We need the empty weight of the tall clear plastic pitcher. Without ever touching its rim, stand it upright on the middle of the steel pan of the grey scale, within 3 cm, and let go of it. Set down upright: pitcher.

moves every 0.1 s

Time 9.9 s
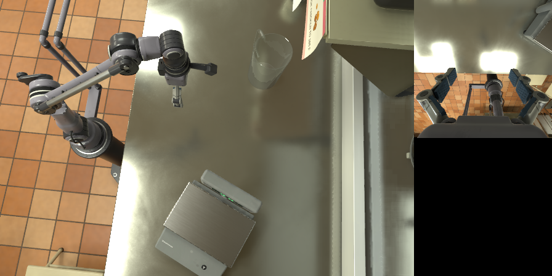C577 R479708335500600500490500400106

R500500500500500500460
R503503505500500499460
R508506514500499498460
R515511524500498495460
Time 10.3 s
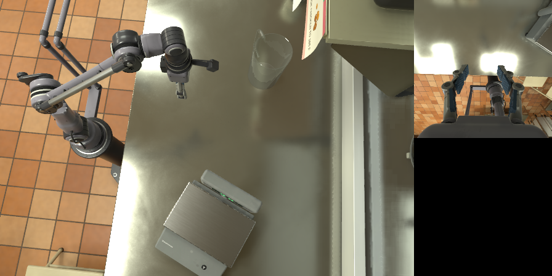C577 R482710340502600500491500400058

R522516532501497490469
R525518538501496487500
R527519540501495485500
R527519539501495485500
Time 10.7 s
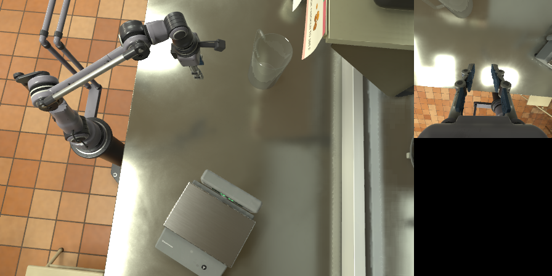C577 R493719356522598502498502400036

R527519539501496485500
R527520540501496485500
R527520540501495485500
R527520538501495485500
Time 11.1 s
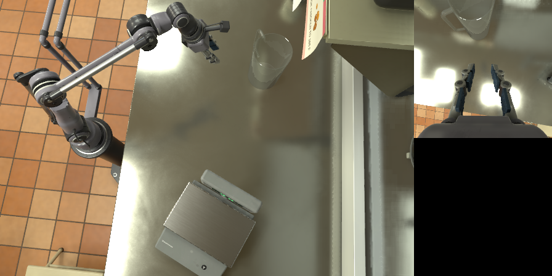C577 R505728374543590505506503400036

R528521538501495485500
R528521538501495485500
R527522538501495485500
R528523537501496485500
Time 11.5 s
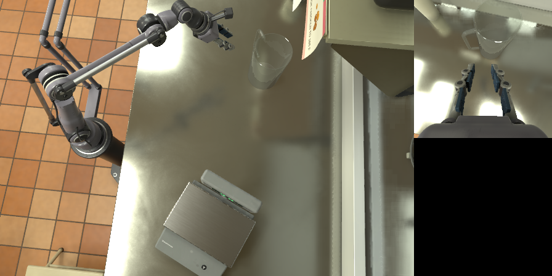C577 R517737390562578510513502401036

R529523535501496485500
R529525533501495487500
R528527530501496489500
R524525523500498493500
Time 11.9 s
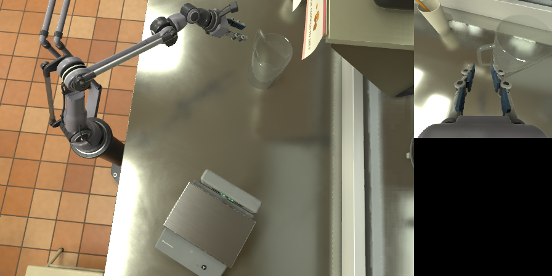C577 R529749405574565515519500402036

R519521514500499497500
R512514507
hold
R501501500
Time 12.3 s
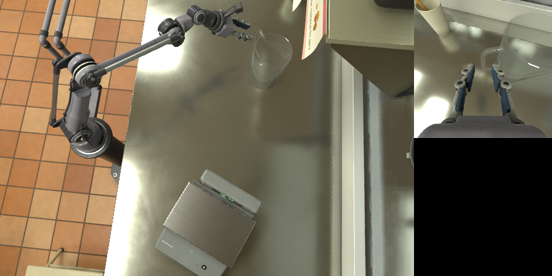C577 R534753407575564515520500402036

hold
hold
R505504500
R513512502
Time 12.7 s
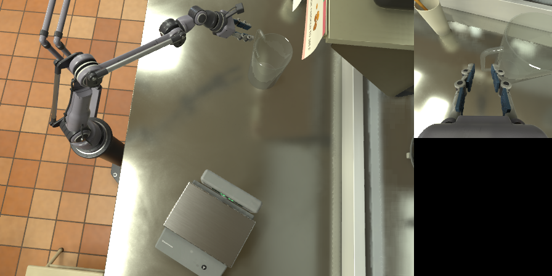C577 R535755407575564515520500402036

R519518503
R523520504
R521518504
R515513503
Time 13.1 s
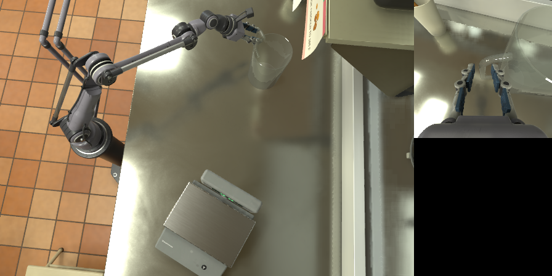C577 R544763409575564515520500402036

R508507502
R503503501
hold
R500500500500500500464
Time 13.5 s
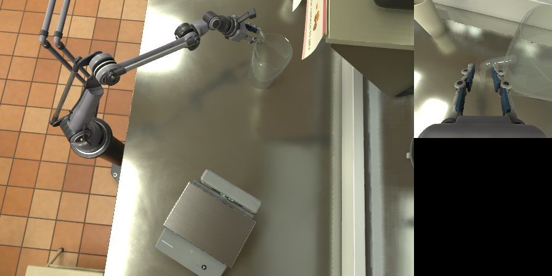C577 R546764410575564515520500402036

hold
hold
hold
hold
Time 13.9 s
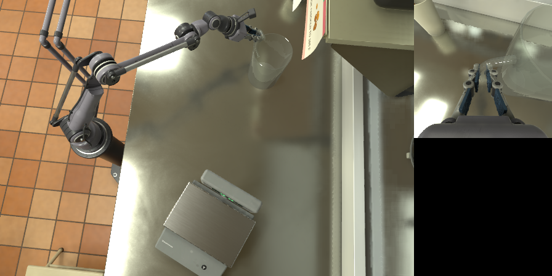C577 R546764410575564515520499402013

R500493500
R499482499
R494470494
R486462486499499499500
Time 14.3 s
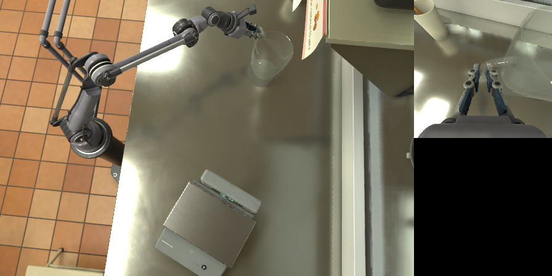C577 R544755408575565516520501402012

R477462477499498499500
R471466471
R469471468
R468473467
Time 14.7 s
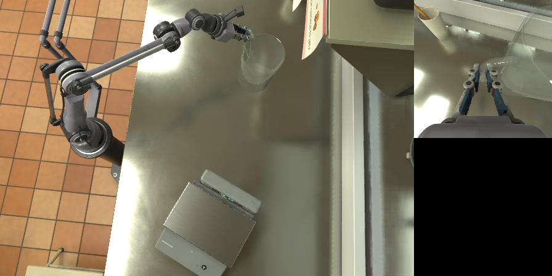C577 R531741395575564517521501402012

R468474467
R467474467
R468474467
R468474466499501500500
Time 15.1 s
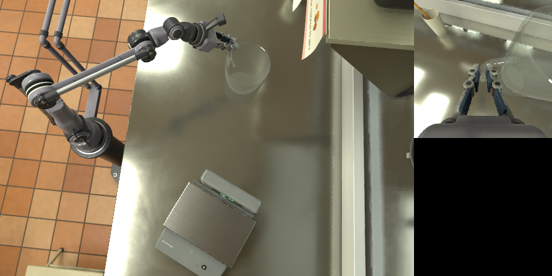C577 R517729380575564517521501402012

R469474466499502500500
R469474466
R469474467499501499500
R468474466499502499500
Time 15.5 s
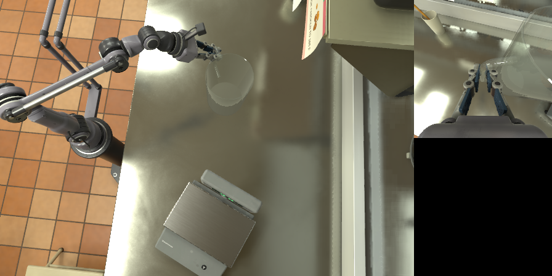C577 R503718365575564515519501402012

R468474466499502499500
R469473466499502500500
R470474466499502500500
R470475466
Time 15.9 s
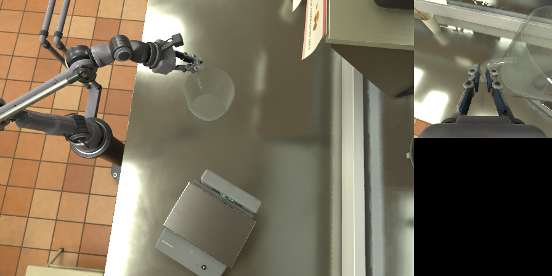C577 R489706350575565513516501401012

R474478470499501499500
R480484477
R488490486
hold
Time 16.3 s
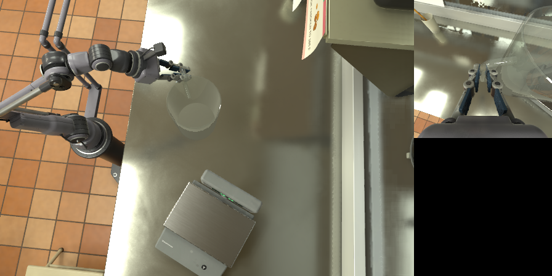C577 R481700342575564513516501401012

R500499499499501500500
hold
R500499500499500499500
hold
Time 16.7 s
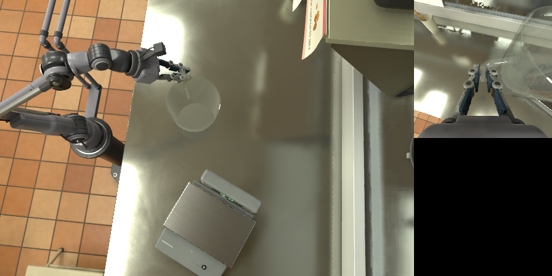C577 R481700342576564512515501401012

hold
R496496495
R489491486
R482486476499501500500
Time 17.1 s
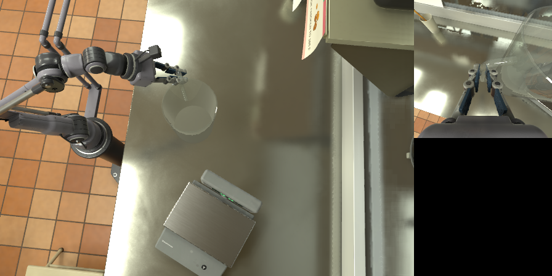C577 R478698337576564512515501401012

R475481467
R472479461
R473480458
R476483459
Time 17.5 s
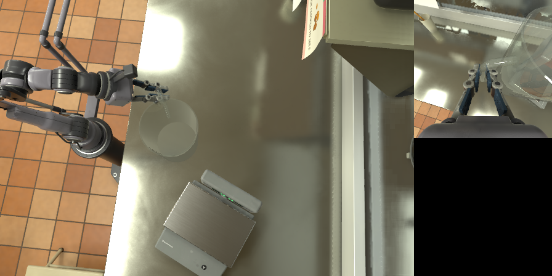C577 R466689321576564512515501401012

R479487461498500500500
R482490462
R485492462498499500500
R488494460
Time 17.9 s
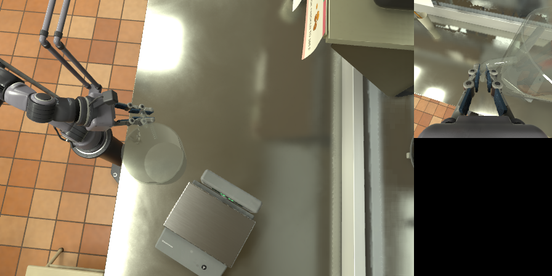C577 R459685304576564513517501401012

R491498457498498500500
R496504454498497500500
R503511451499497500500
R509517450499496501500
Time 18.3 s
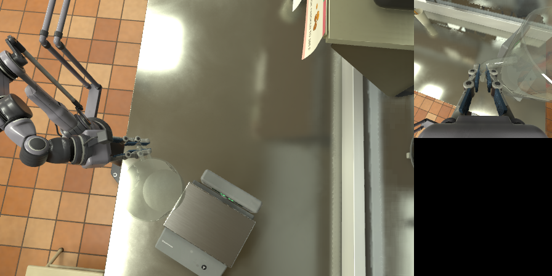C577 R458688283575564517522500402012

R514522453498495501500
R517526456498495500500
R519529458499494500500
R520532462499492500500
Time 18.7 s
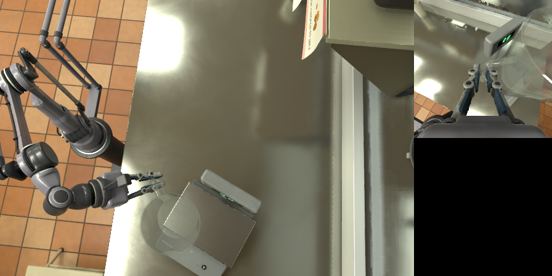C577 R466700264573564525532500405012

R521535467499491500500
R524539475498490500500
R525543484498489500500
R524545490499488500500
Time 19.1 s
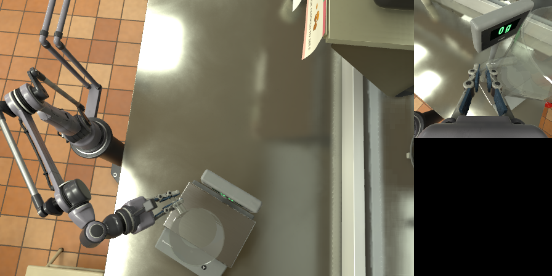C577 R477718255568564536547500412012

R521546492499487500500
R516541494499489500500
R509531497498494500500
R503522499
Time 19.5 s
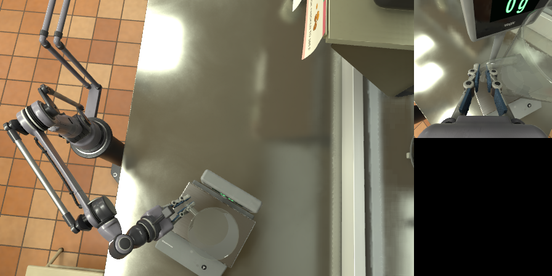C577 R483735253562565545559500419012

R501514500
R500507500
hold
hold
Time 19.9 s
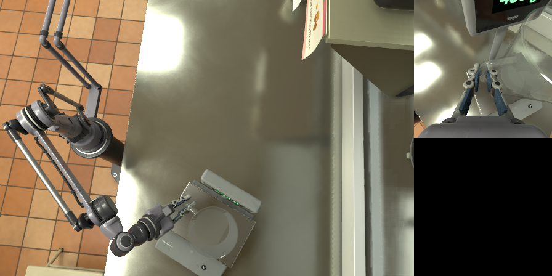C577 R483737253563564544559498419012

hold
R500501499502500501523
hold
hold
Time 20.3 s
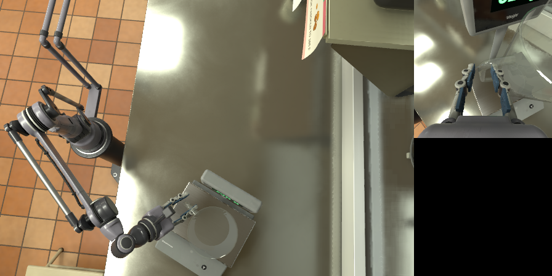C577 R483738253562564545559500419036

hold
R496496498
R490489493
R482481487
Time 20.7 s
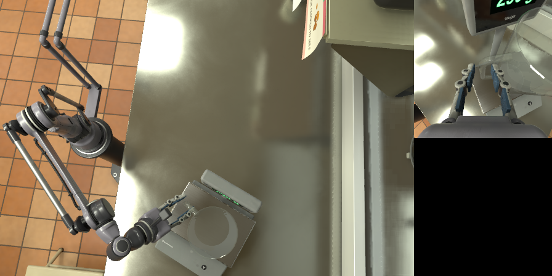C577 R480734251562564545559500419035

R476474483
R475470482
R476467483
R479468486
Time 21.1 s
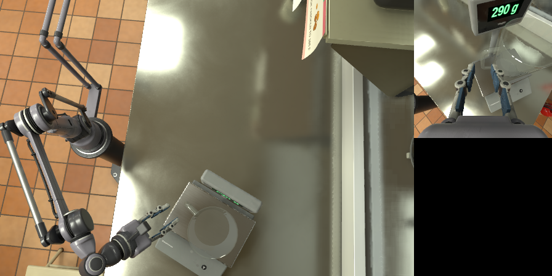C577 R469721243562564545559500419035

R484474489
R490483493
R495493497
R499499499
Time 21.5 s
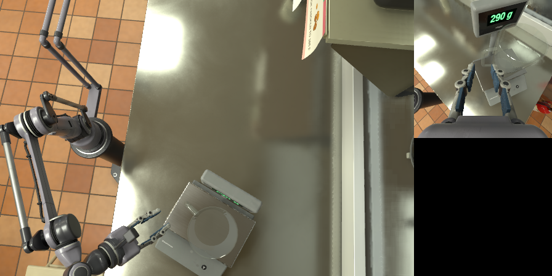C577 R465715240562564545559500419035

hold
hold
hold
hold
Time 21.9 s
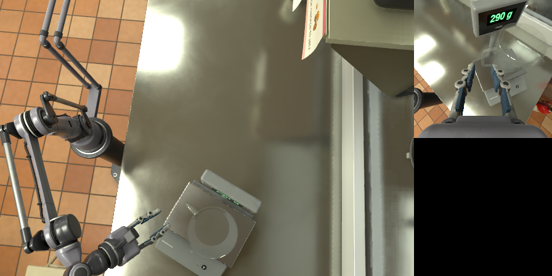C577 R465715240562564545559500419035

hold
hold
hold
hold
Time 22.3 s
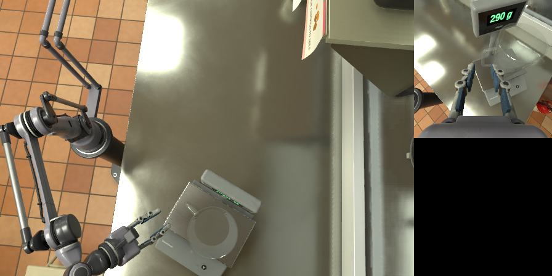C577 R465715240562564545559500419035

hold
hold
hold
hold
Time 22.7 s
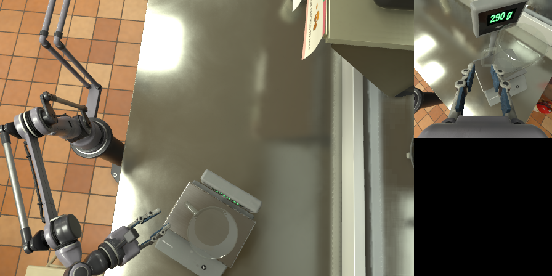C577 R465715240562564545559500419035

hold
hold
hold
hold
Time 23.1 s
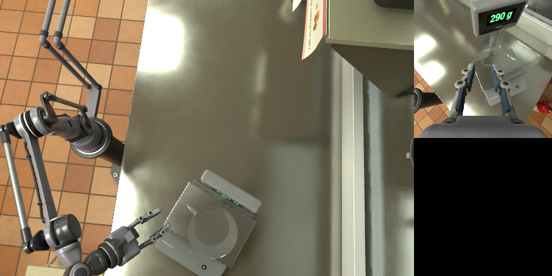C577 R465715240562564545559500419035

done
